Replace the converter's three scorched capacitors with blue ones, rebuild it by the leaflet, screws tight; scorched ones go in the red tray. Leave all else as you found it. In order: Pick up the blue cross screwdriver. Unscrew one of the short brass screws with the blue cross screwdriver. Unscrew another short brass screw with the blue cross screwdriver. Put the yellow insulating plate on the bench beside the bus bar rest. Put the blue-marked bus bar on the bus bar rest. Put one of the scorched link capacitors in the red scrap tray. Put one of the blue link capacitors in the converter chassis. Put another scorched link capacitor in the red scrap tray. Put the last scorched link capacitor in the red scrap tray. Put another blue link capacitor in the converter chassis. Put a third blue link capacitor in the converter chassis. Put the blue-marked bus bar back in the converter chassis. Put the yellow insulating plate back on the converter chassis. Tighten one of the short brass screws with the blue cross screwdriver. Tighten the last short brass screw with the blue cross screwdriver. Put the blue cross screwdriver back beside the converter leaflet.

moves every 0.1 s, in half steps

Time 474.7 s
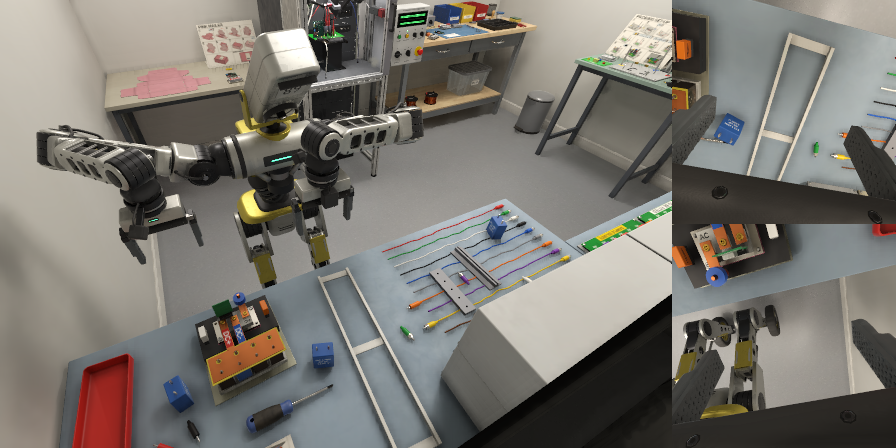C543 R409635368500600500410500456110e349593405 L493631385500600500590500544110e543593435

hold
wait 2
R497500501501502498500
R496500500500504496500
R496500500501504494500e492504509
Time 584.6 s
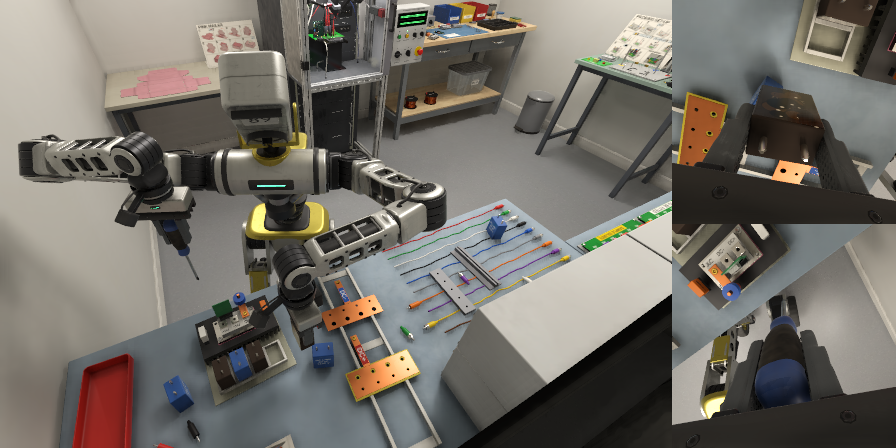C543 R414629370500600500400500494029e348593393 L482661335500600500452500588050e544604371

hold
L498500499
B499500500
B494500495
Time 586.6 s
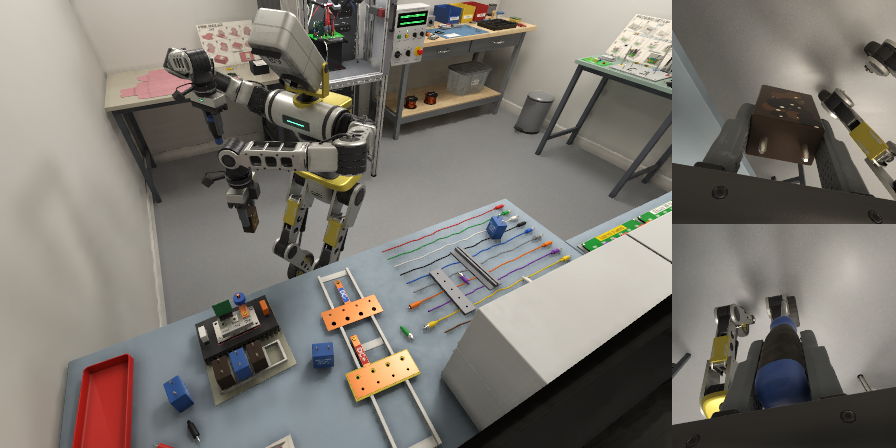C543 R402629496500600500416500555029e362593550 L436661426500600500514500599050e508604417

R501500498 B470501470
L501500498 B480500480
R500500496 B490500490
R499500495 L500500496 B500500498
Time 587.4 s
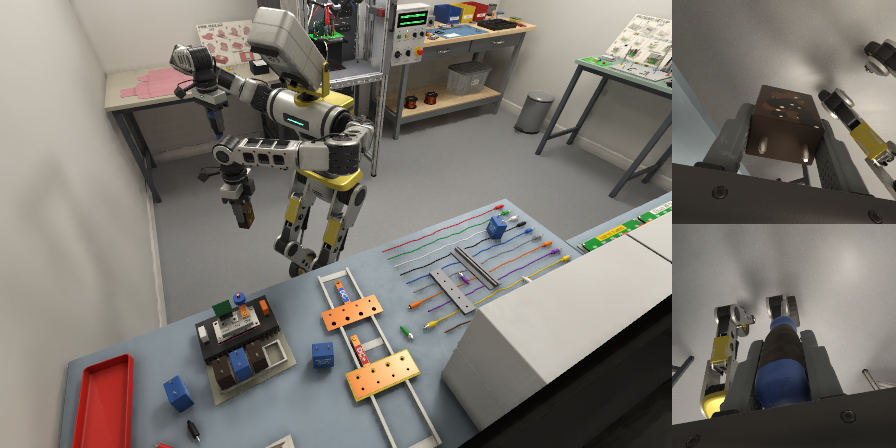C543 R400629497500600500418500558029e364593558 L431661426500600500518500598050e503604418

B542500510
B549501511
B555501513
B560501514
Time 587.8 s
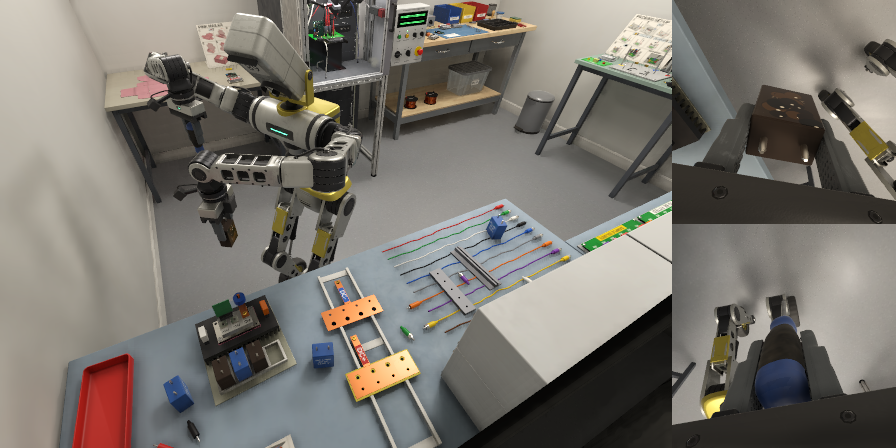C543 R390629479500600500417500555029e351593537 L423661409500600500515500599050e495604401

B564501515
B567501516
L500500500 B568501516
B568501516
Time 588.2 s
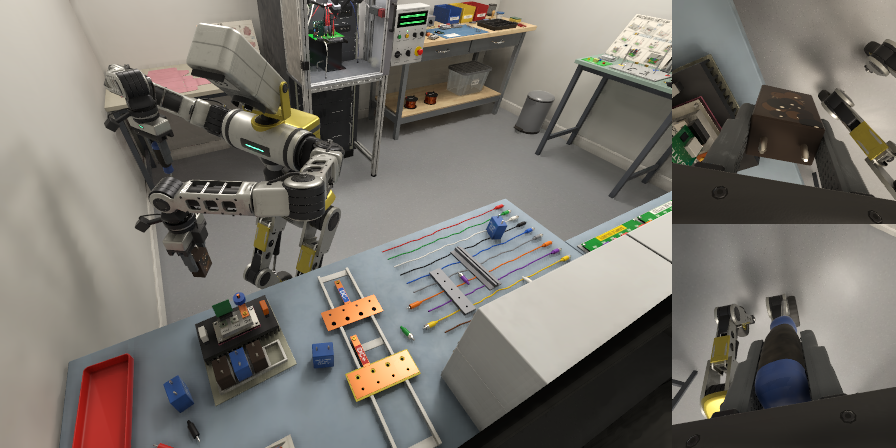C543 R373629447500600500414500551029e334593507 L410661379500600500509500600050e484604379

B567501516
B565501516
B562501515
B558501513
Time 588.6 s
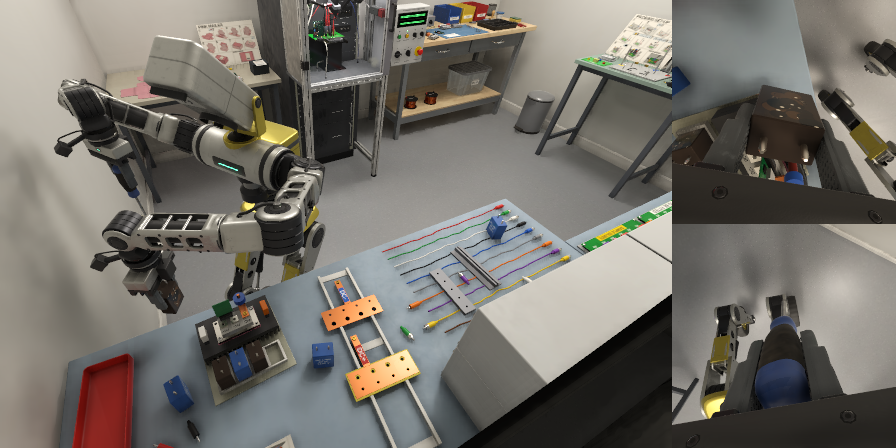C543 R361629419500600500411500546029e318593476 L401661353500600500504500600050e474604355

B553500512
B546500511
B539500509
B531500507
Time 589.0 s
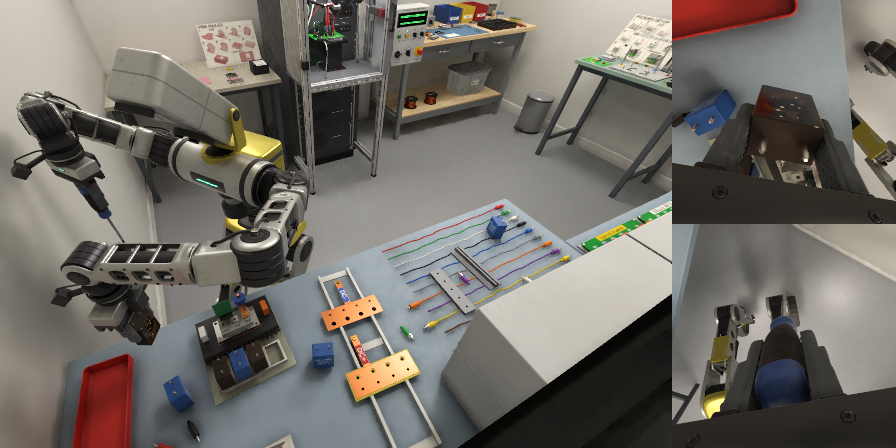C543 R353629401500600500410500544029e307593454 L395662336500600501502499600050e467604338

B523500506
B514500504
hold
hold
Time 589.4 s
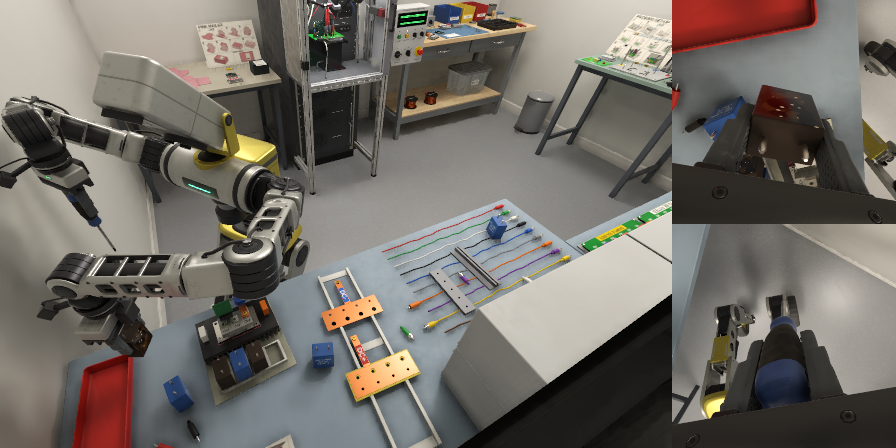C543 R350629394500600500410500543029e304593446 L393662330500600501500499600050e465604333

hold
hold
hold
hold
hold
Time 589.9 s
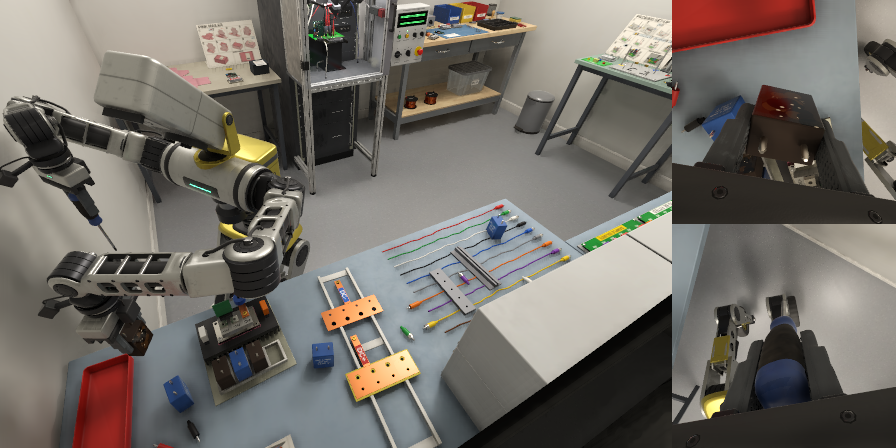C543 R351629395500600500410500543029e304593446 L393661330500600500500500600050e465604333

L493506489500508500500
L485514475500516500500
L473526456500526500500
L463534441500538500500
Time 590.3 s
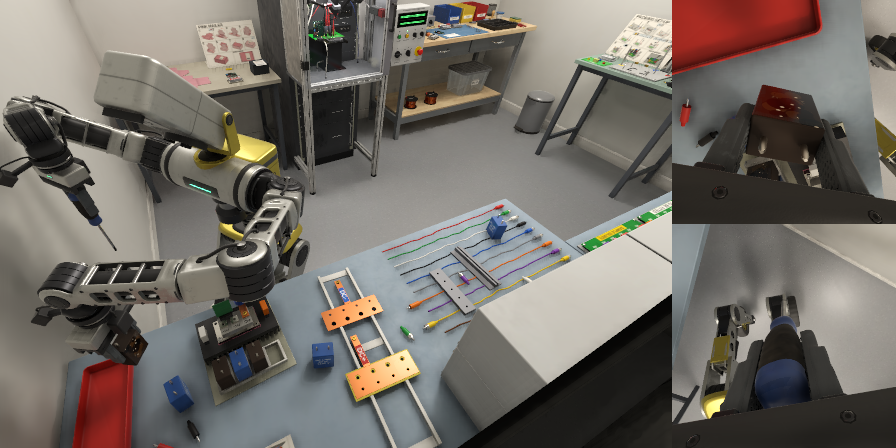C543 R351629395500600500410500543029e304593446 L391664326500600501509499600050e461607332

L456540429499546502500
L454544425497548501500
L456542427497548501500
L459538433499544502500
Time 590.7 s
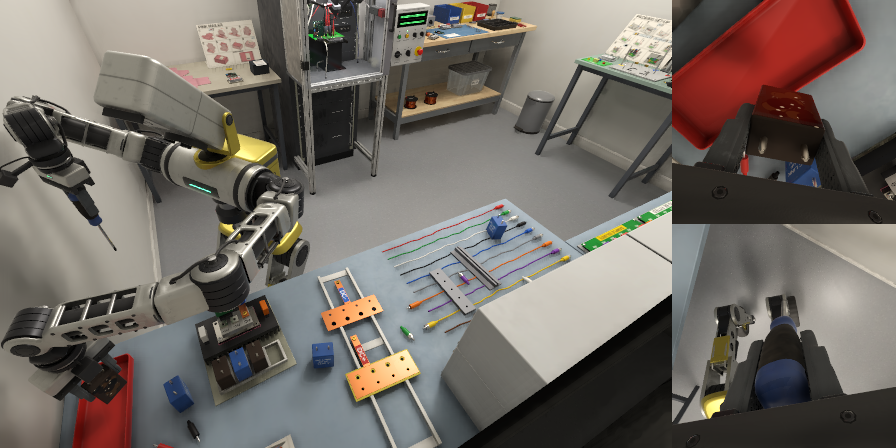C543 R351629395500600500410500543029e304593446 L381673311501600501542499591050e448616333

L469528451499532502500
L480518467497520501500
L490506482497510501500
hold
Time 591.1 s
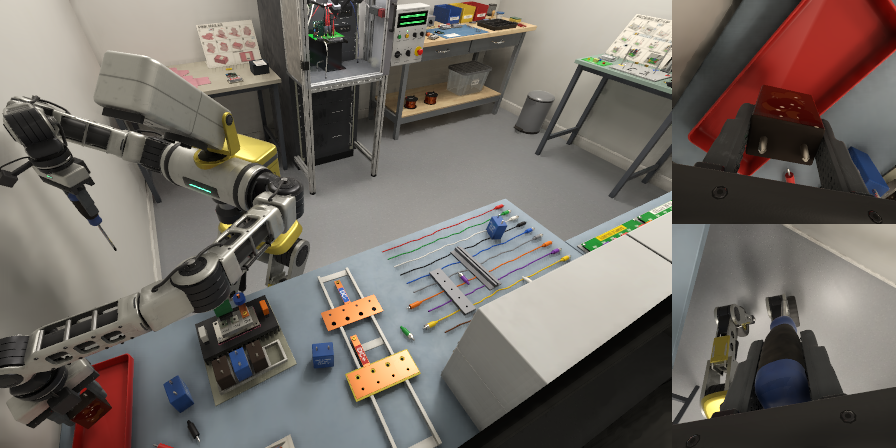C543 R351629395500600500410500543029e304593446 L375678301500600500560500580050e439620336

L500500500
hold
hold
L499508502
L499518502
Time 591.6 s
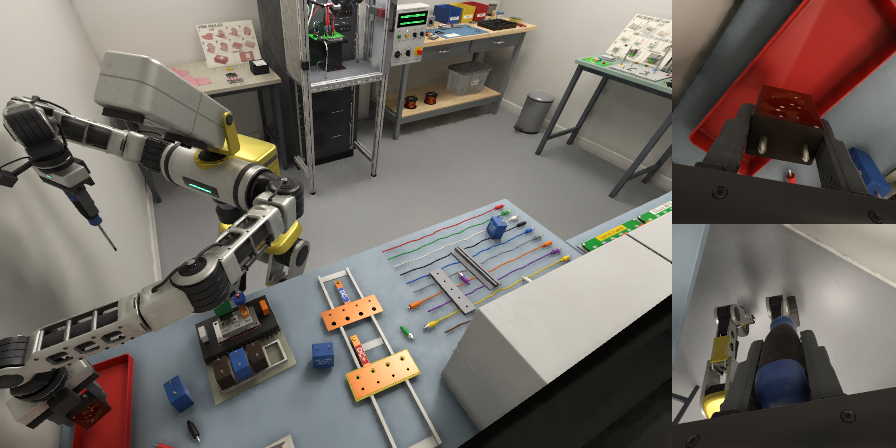C543 R351629395500600500410500543029e304593446 L375679301500600500560500580050e439621336

L498532499
L498540499
L500540500
L500532500500498500500
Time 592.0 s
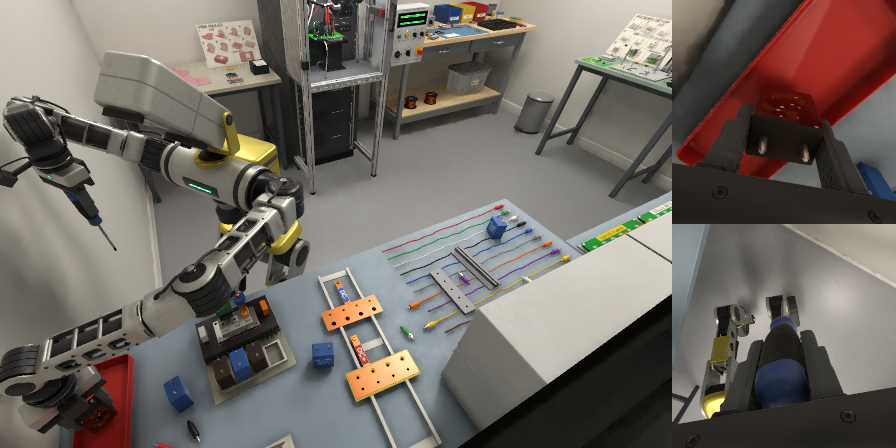C543 R351629395500600500410500543029e304593446 L375687301500600500560500580050e438625336

L500520500
L500510500
hold
hold
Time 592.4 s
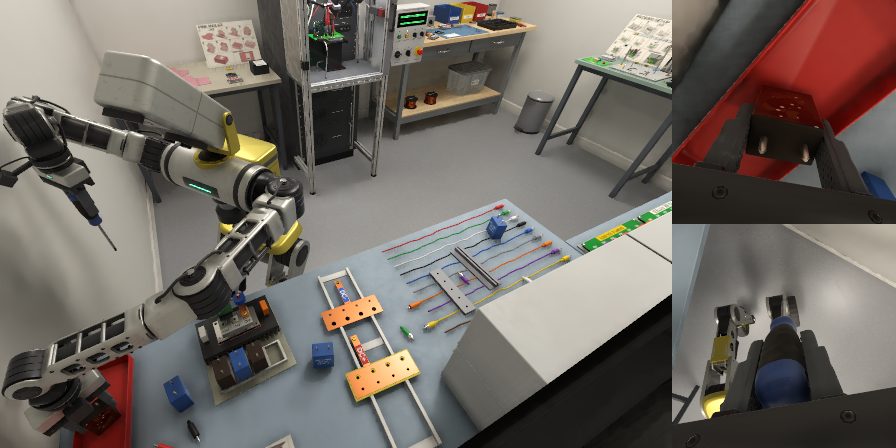C543 R351629395500600500410500543029e304593446 L375690301500600500560500580050e438627336

L500500500
hold
L500500500500500500510
hold
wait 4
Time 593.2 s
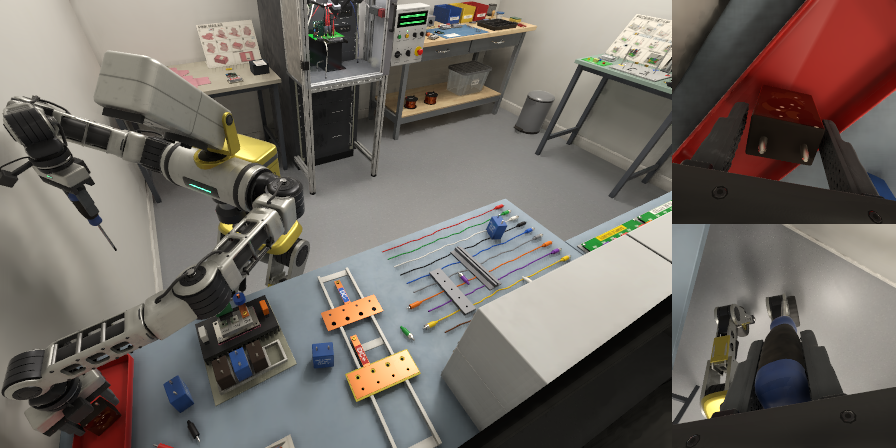C543 R351629395500600500410500543029e304593446 L375690301500600500560500580060e437627336

L500490500
L500476500
L500458500
L502446501500500500503
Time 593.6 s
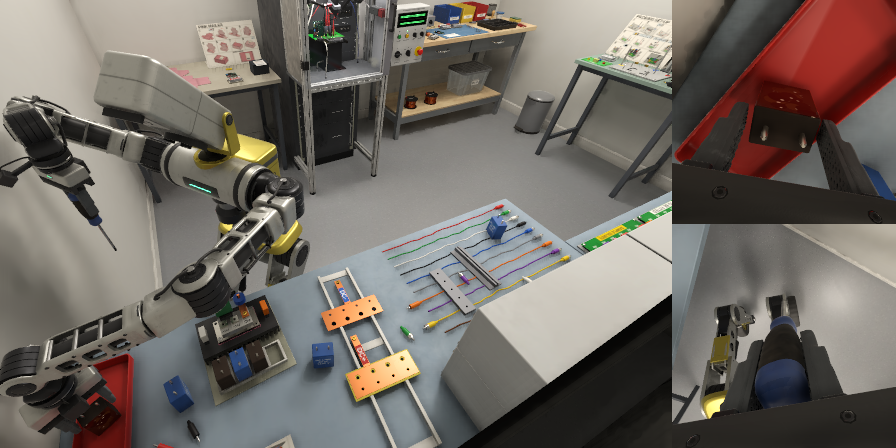C543 R351629395500600500410500543029e304593446 L375685301500600500560500580060e438624336

L504440500500496500500
L511442502500490500504
L525456508500476500500
L541476513500460500503
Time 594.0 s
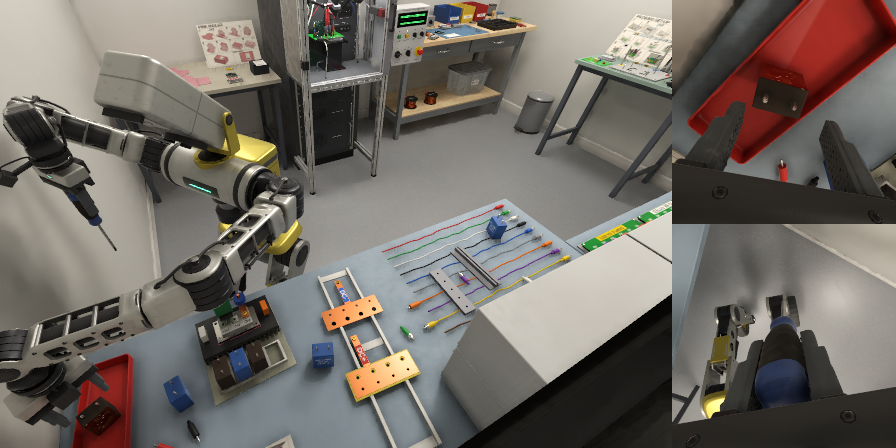C543 R350629395500600500410500543029e304593446 L378673302500600500552500585065e442617335

L557494518501446498500e569476483
L565504520501436498504e577480485
L568508522502432501500
L571508522502432501503
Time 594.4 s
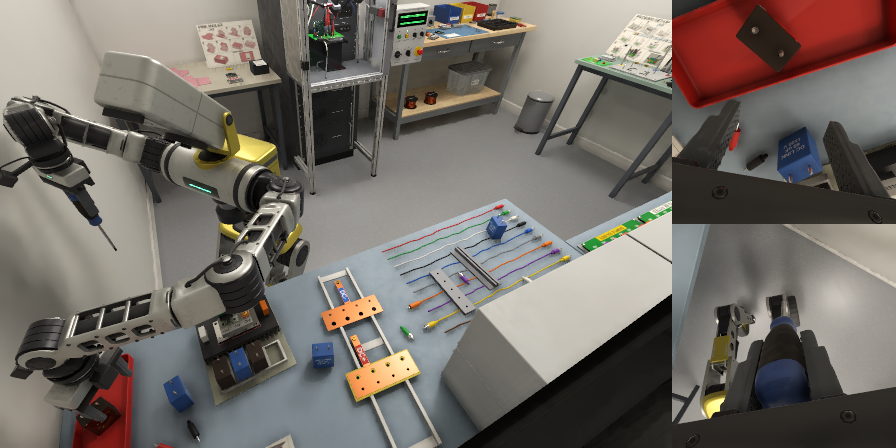C543 R351629395500600500410500543029e304593446 L391673306500600500509500600072e459614331

L569508521500432500500
L568508522501432498500
L565508520503434499500
L560506517500440500500
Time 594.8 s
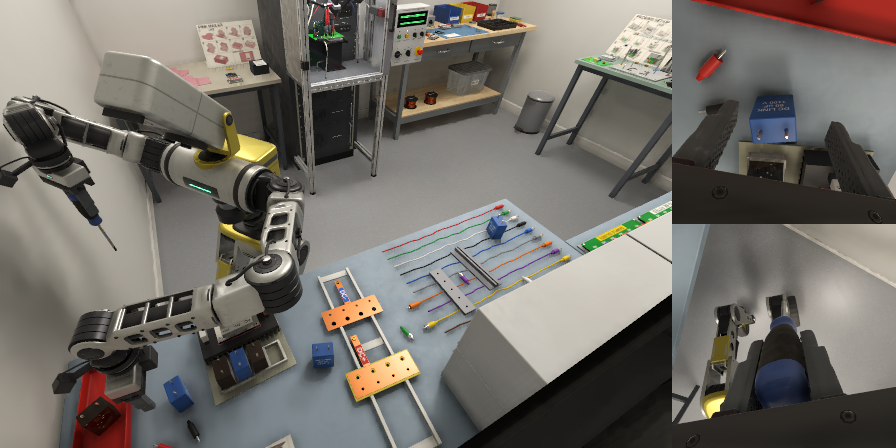C543 R351629395500600500410500543029e304593446 L406675311500600500459500591075e475612331

L546504513500456500500
L527504509501472498500
L511502504501486498500
hold
